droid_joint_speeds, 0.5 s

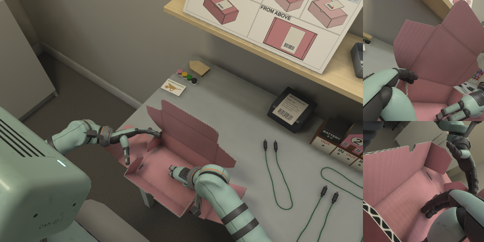R joints 44 43 -53 117 79 -69 -5, 386 -40 815, 16 1 -99, 0 100 1, 58, tips 11 5 104, 17 75 105, 3 75 105. L joints -1 32 -13 120 99 -47 39, 377 100 883, -12 -97 -21, -99 11 4, 81, tips 13 26 94, 17 -104 95, 5 -106 95. Torso joints 232. Base. Camera 118 -226 1653, 45 32 -83, 59 -81 0

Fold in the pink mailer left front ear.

[0.00, 0.00, 0.00, -0.01, 0.00, 0.00, -0.01, 0.27, 0.000, 0.000, 0.000, 0.000, 0.000, 0.000, 0.000, 0.000, 0.000, -0.26, -0.51, 0.20, -0.29, 0.65, -0.26, -1.63, 0.00, 0.000, 0.000, 0.000, 0.000, 0.000, 0.000, -0.002, 0.001, 0.001, 0.002, 0.000, 0.000, 0.000]
